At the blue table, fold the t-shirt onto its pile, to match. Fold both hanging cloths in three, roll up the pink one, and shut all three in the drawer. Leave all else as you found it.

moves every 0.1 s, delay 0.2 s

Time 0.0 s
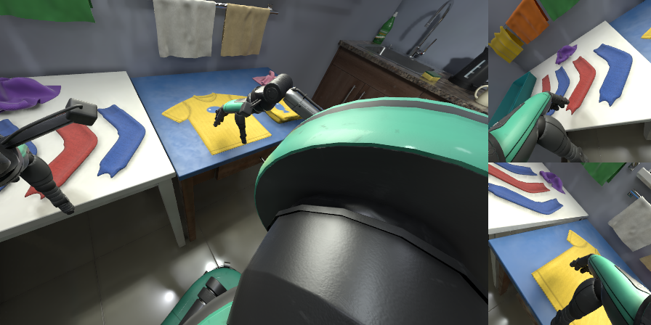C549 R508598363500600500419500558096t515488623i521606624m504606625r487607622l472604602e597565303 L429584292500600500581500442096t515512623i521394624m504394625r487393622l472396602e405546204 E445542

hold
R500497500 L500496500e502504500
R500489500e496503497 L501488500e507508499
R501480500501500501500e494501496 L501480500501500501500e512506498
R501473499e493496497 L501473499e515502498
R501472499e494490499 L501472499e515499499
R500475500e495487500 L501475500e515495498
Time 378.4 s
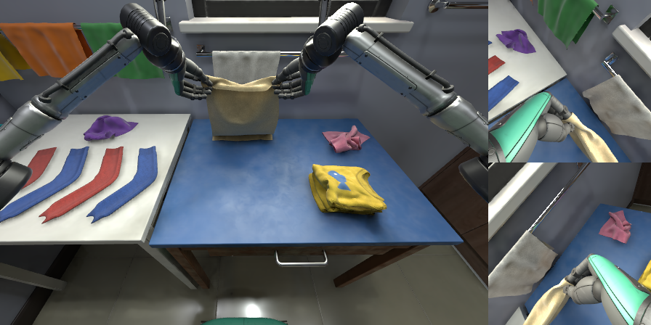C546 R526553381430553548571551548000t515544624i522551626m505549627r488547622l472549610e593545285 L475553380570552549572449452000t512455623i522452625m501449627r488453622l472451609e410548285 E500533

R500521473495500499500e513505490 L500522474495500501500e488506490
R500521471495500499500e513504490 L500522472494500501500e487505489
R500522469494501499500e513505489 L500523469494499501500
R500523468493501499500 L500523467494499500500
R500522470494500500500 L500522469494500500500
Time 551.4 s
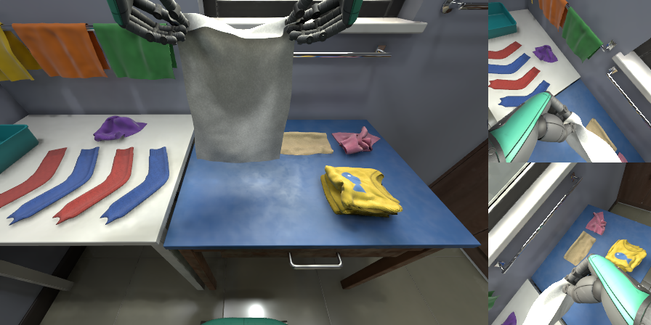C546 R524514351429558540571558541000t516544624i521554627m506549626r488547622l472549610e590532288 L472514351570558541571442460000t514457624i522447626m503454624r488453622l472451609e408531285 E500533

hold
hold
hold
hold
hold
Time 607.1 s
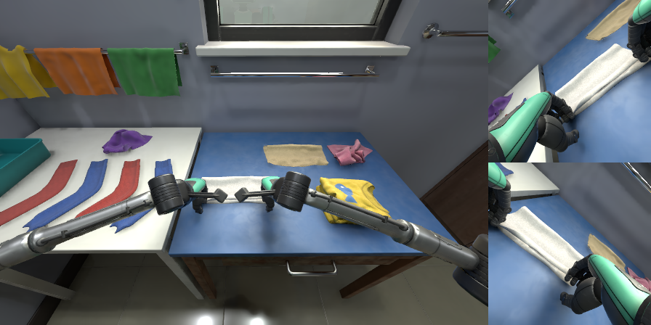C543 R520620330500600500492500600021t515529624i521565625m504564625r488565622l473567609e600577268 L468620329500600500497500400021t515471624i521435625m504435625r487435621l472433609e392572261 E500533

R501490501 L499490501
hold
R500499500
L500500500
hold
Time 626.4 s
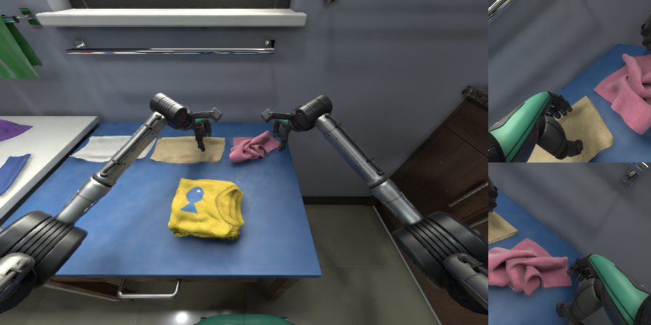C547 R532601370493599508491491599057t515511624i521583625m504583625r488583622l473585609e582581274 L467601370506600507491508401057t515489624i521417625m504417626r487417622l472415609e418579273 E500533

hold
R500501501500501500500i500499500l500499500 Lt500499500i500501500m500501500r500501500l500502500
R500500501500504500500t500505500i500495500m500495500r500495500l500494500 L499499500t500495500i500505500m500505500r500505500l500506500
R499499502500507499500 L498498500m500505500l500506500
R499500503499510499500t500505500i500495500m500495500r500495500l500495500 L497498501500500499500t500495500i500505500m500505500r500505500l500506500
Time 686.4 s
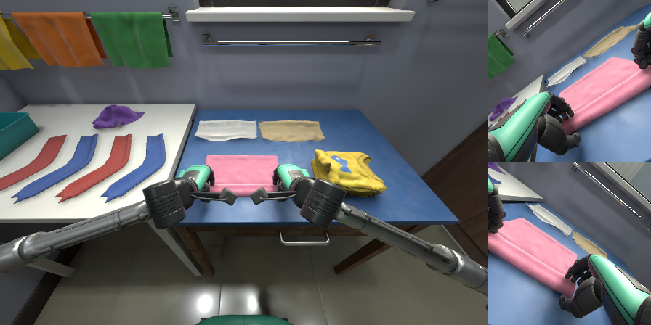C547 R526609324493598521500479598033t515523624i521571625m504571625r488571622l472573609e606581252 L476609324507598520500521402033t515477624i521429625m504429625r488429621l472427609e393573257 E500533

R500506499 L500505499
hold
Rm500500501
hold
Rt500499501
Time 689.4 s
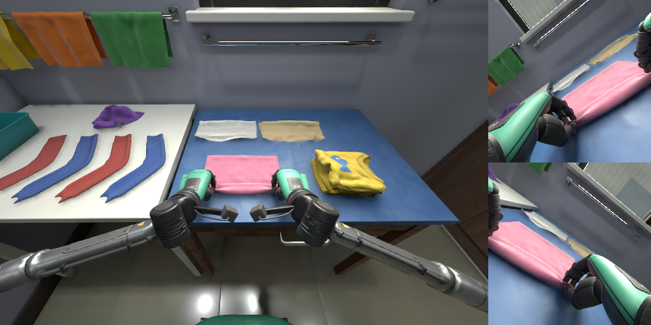C547 R526612327493592538500462593000t517542622i524557625m505557624r488554622l473556609e607583247 L476612327507592538500538407000t517458622i523443625m503443624r488446621l472444609e393576253 E500533

Rt503528484i496481492m500490496
Rr500499500 Lr499501500
Rt503529484 Li491516493m501510496l500501500
Rl500499500 Lr500502500
Lt503472485
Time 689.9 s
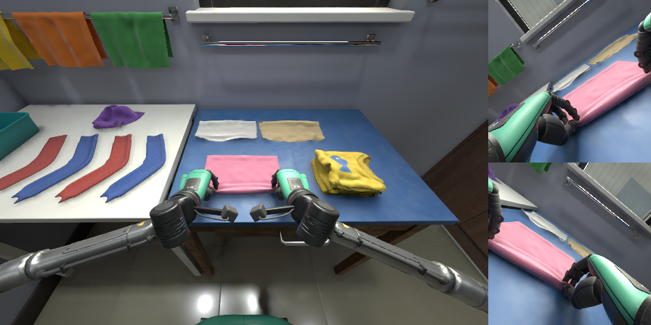C547 R526612327493592538500462593000t517543622i524557625m505557624r488553622l473555609e607583247 L476612327507592538500538407000t517456622i530446624m504443624r487447621l472445609e393576253 E500533

Li494518492
Rr500499500 Li494519492l501501500
Lt504472484i494520491m501511495r500501500
R501500501498500500500 L499500501499499500500i497522491
R501497502496500500500 L498498502496499500500i499523490
R501495503494500500500 L499496503494500500500r500501500l500501500
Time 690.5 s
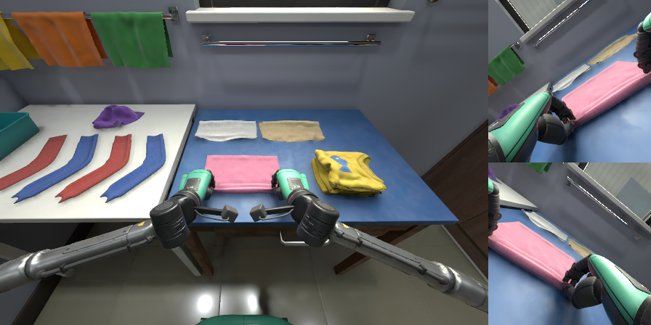C547 R526612327493592538500462593000t517543622i524557625m505557625r488552622l473554609e607583247 L476612327507592538500538407000t514454622i520441626m504443625r488449622l473447609e393576253 E500533

R500494504493500500500 L498495504493500500500
R501494504492500500500 L499494505492500500500m501512495
R501493505492500500500i496481492 L499493505491500500500
R501493505491500500500 L499493505491500501500e503492512
R500493505490500500500t503530484m500490496 L500493505491500500500e503492513
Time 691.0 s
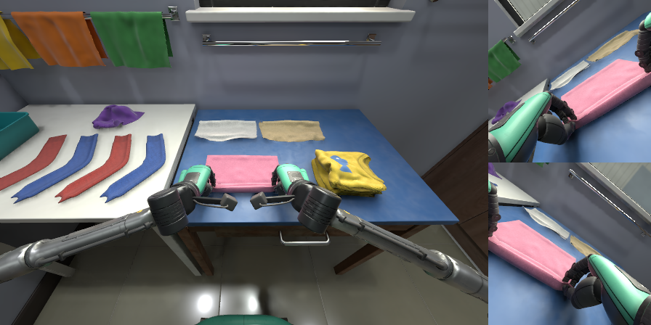C547 R526610327493595530500470595000t517543622i524557625m505556624r488551622l473554609e606582251 L476610327507595530500530405000t515455622i523442626m504443625r488450622l473448609e394575256 E500533

R501493506489500499500i498480492 L499493506489500500500
R501494507488500499500i498480491l500499500e493494517 L499494507488500500500
R501493509488500500500t503531483i496480491m500490495r500499500e492493518 L499493509487500500500
R501494509487500500500i492483492m500489495l500498500 L499493509487500500500
R501496507489500500500 L498495507489500501500
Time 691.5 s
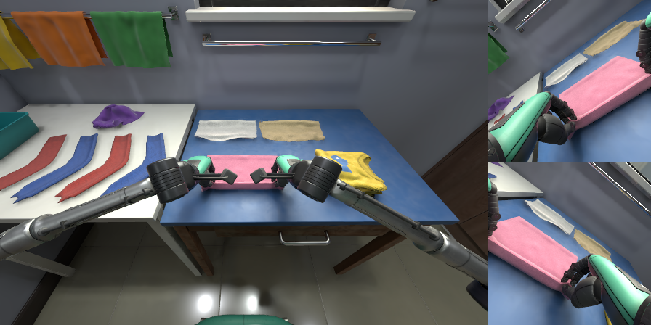C547 R527607330493599511500489599000t517543622i528555625m505556625r488551622l473554609e603580258 L476607330507599511500511401000t515455622i523442626m504443625r488450622l473448609e396572262 E500533

R501496504494500500500t503530483i493482492r500499500
L499499501498500500500
hold
Rt503531483
hold
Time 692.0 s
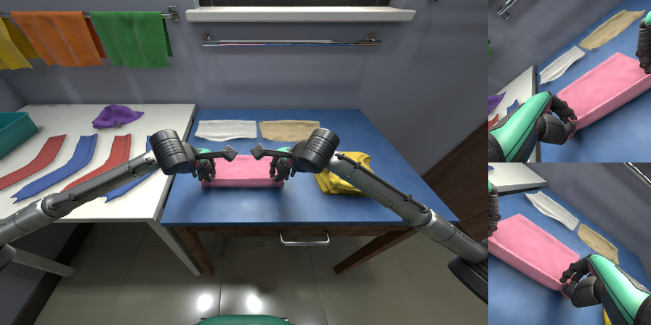C547 R527605332493600496500504600000t517543622i529553625m505556625r488550622l473552609e600579263 L476605332507600496500496400000t515455622i523442626m504443625r488450622l473448609e399570266 E500533

R501501501 L499500501
R501501503496500500500m500488495 L499500504496500501500
R501501506492500500500 L499500507492500501500
R501501509490500500500r500499500 L499501509490500500500
R501501510489500500500l500499500 L499501509490500500500
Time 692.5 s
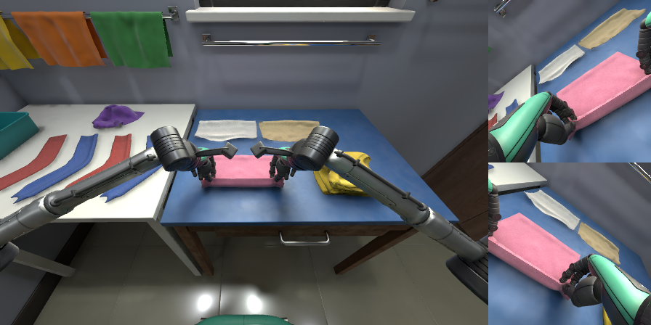C547 R527605333493599493500507600000t517544623i529554625m505556626r488550622l473552609e599579264 L476605333507599493500493400000t515455622i523442626m504443625r488450622l473448609e399570267 E500533

R501501509489500500500 L499501509489500500500
R501501508489500499500 L499501509489500500500
R501502508489500499500 L499502508489499500500
R501503508489500500500 L499502508489499501500
R501503508489500500500 L499503508488500501500
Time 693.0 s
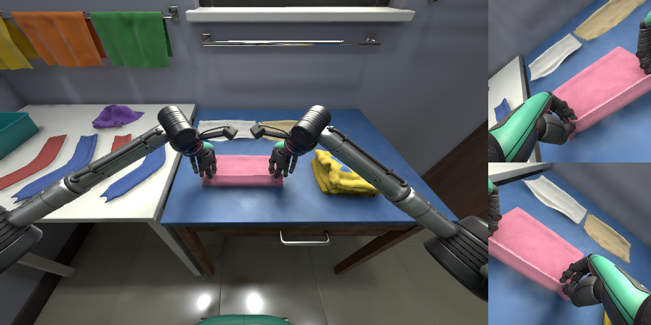C547 R527605336493597476499524597000t517543623i529554625m505555626r488549622l473551609e593577270 L476605336507597476500476403000t515455622i523443626m504443625r488450622l473448609e405569273 E500533

R501504508488500500500 L499504508488500500500
R501504507488500499500 L499504508489500500500
R501505507489501500500 L498504507489500501500
R501505506490501500500 L499503507490500501500
R501504506490500500500 L499503506490500501500
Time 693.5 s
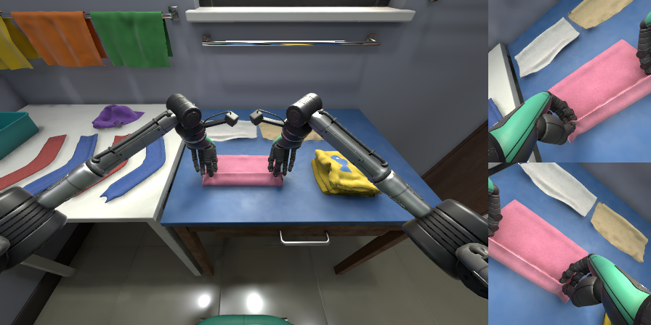C547 R527606339493590457499544590000t517543623i529553625m505555626r488549622l473551609e586575277 L476607339507590457500457410000t515455622i523443626m504443625r488450622l473448609e412568279 E500533

R501504505491500499500 L499503505491500500500
R500504505491500499500 L499504505491500500500
R500504504491500499500 L499504504492499500500t505471483
R501503504492500500500 L499503504492499501500
hold
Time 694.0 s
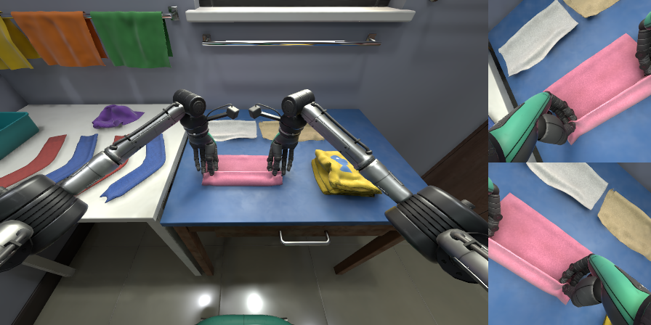C547 R527608341493580440500560580000t517543623i529553625m505555625r488549622l473551609e579572282 L476608342507580440500440420000t515455622i523443626m504444625r488450622l473448609e420566283 E500533

hold
hold
R500499497499500499500 L499499497498500500500
R500499496497500499500 L499499496497500500500
R501499495496500500500 L499498495496500500500
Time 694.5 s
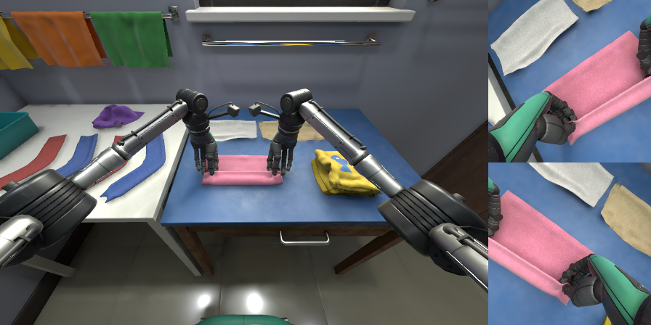C547 R527608342493576436500564576000t517543623i529553625m505555625r488549622l473551609e576571284 L476609342507576436500436423000t515455622i523443626m504444625r488450622l473448609e423565285 E500533

R501500495497500500500 L499499495497500500500
R501500495497500500500 L500499495497500500500
R501500495 L499500496
R501501496498500500500 L499500496498500500500
R501502496498500500500 L499501496498500500500
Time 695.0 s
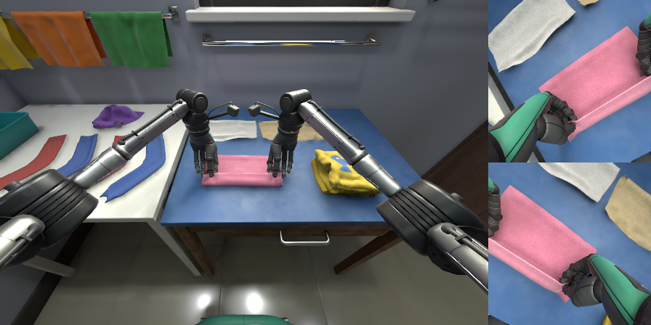C547 R526608339493572431500569573000t517543623i529553625m505555625r488549622l473551609e575571284 L476608339507572431500431428000t515455622i523443626m504444625r488450622l473448609e424565285 E500533

R501501497 L499502496
R501501497499500500500 L499502497499500501500
hold
hold
hold
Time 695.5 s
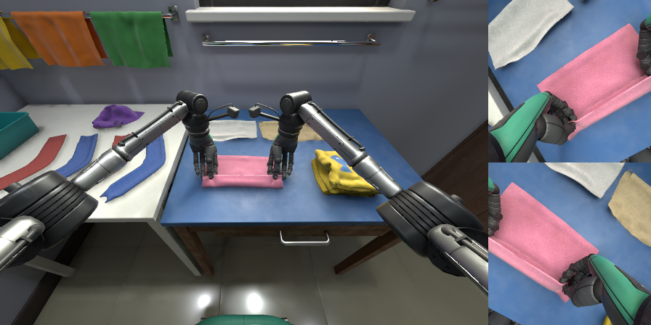C547 R527608338493571430499571571000t517543623i529553625m505555625r488549622l473551609e576571284 L476608338507571430500429429000t515455622i523443626m504444625r488450622l473448609e424566285 E500533

R500497500499500499500e501494503 L499497499498500500500
R500494499497501499500e501491505 L500493500497501500500
R501492499496501500500e501490505 L500492500497501500500
R501494499496501500500e501492504 L500494500496501500500
R501496499496501500500e500493503 L499497500496500500500
R501499497496501500500e500494502 L500499499496501500500
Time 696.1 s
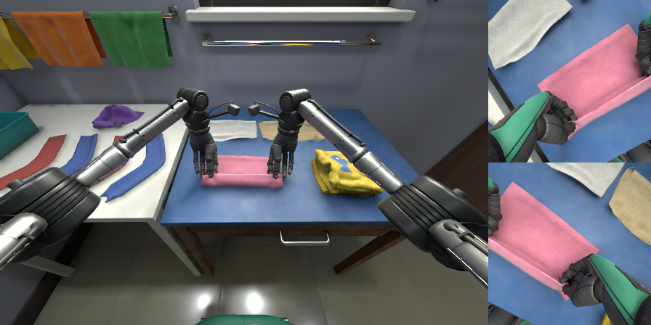C547 R526607337493569428500573569000t517543623i529553625m505555625r488549622l473551609e576569285 L476607338507569428500428431000t515455622i523443626m504444625r488450622l473448609e425565286 E500533

R500499496496501500500e501495502 L499500498496501500500e503494503
R501500495496501500500e502495502 L500500497495501500500e502493504
R501501494495501500500e502497502 L499500496495501500500
R501500493495501500500e502497501 L500500495495501500500e501495503
R501500492495501500500e502497500 L500500494495501501500e501494502
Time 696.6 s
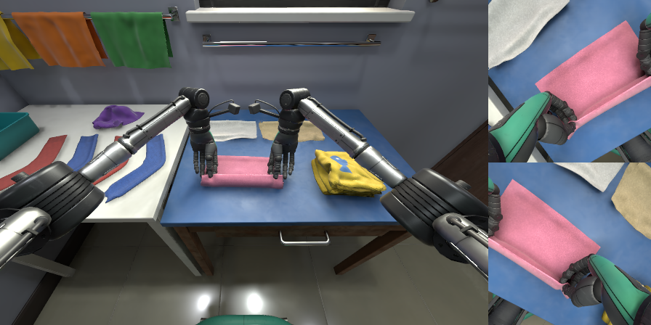C547 R526606336491563423501578563000t517543623i529553625m505555625r488549622l473551609e576566286 L476606337506563422499422437000t515455622i523443626m504444625r488450622l473448609e427563288 E500533

R501500491495501500500e503497500 L499499493495501501500e501494502
R501500490495501500500e504498500 L500500492495501500500e501496501
R501501490495501500500e504499500 L499501492495501500500e500497501
R501501494496501500500e503499500
R501500497 L499500498
